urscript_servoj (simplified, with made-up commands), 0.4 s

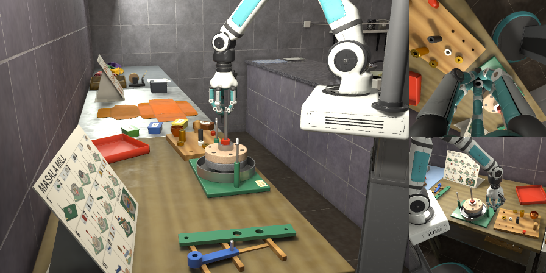R joints 6 17 124 0 39 -127, 487 -46 1032, 0 0 -100, -51 86 0, 15, tips 0 -14 146, 15 -4 146, 9 13 146, -9 13 146, -14 -4 147. Torso joints 777. Base. Camera 12 1288 1375, 37 -88 -30, -93 -38 -1
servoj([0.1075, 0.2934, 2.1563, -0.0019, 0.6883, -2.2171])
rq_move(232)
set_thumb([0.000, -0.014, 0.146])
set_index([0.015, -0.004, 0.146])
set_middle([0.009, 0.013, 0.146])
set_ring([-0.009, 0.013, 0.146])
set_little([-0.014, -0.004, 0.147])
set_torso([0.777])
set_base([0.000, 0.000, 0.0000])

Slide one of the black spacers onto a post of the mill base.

servoj([-0.0461, 0.0635, 2.3084, 0.0031, 0.7736, -2.0676])
rq_move(255)
set_thumb([0.000, 0.002, 0.137])
set_index([-0.006, 0.002, 0.133])
set_middle([-0.004, -0.004, 0.133])
set_ring([0.002, -0.004, 0.134])
set_little([0.008, 0.003, 0.132])
